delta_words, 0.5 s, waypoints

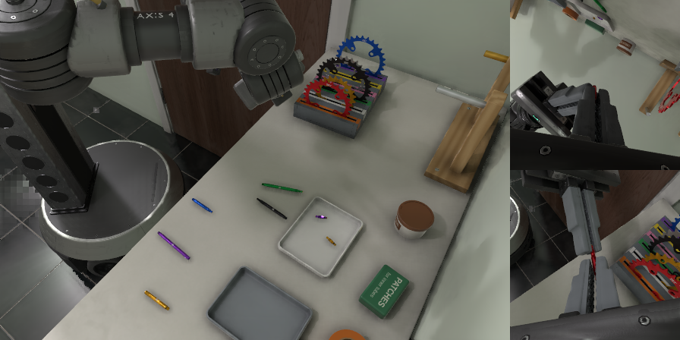R 12 455 577, 1 69 73, 82 -42 38, 5. L -2 467 609, 48 17 -86, 81 29 51, 3. Camera 594, -2 78 63, 100 3 0

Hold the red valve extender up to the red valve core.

R tipaway 0 close 5 L right 6 up 2 away 3 tipaway 33 cw 12 tipright 60 close 3
